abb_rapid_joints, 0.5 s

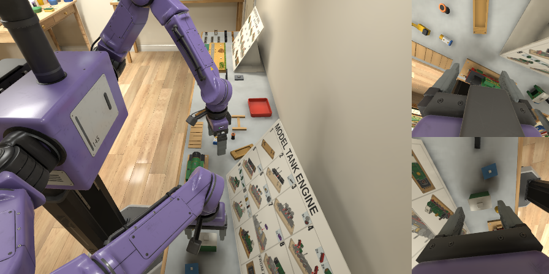R joints 105 58 64 118 -62 -89 -7, 439 -217 90, -1 0 -100, -100 -2 1, 76. L joints 144 1 25 109 -12 -47 72, 455 98 125, 1 0 -100, 35 -94 0, 94. Torso joints 735. Base. Camera 479 -485 701, -8 72 -69, 100 7 -3
T_ROB_R: MoveAbsJ [105.4,57.8,64.2,118.0,-62.0,-89.4,-7.0], vmax, fine, tool0;
T_ROB_R: g_MoveTo 75.9;
T_ROB_L: MoveAbsJ [144.3,1.0,25.5,109.0,-12.0,-47.2,72.1], vmax, fine, tool0;
T_ROB_L: g_MoveTo 94.0;
Set_torso [734.8];
Set_base [0.0,0.0,0.0];

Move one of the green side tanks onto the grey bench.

T_ROB_R: MoveAbsJ [105.4,57.6,64.2,117.8,-61.9,-89.4,-7.0], vmax, fine, tool0;
T_ROB_L: MoveAbsJ [139.1,-8.1,34.6,106.6,-15.6,-44.2,67.0], vmax, fine, tool0;
Set_base [0.2,0.0,0.0];
